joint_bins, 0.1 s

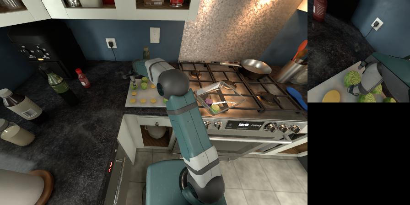R joints -26 42 74 27 6, 682 330 975, -2 5 -100, 93 37 0, 39, tips 15 10 124, 15 84 125, 6 43 74. Torso joints 592. Base. Head 0 50. Camera 17 173 1539, 64 0 -77, 0 -100 0

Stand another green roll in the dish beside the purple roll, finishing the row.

128 129 130 125 128 103 128 128 128 128 128 128 128 128 128 128 128 128 128 128 128
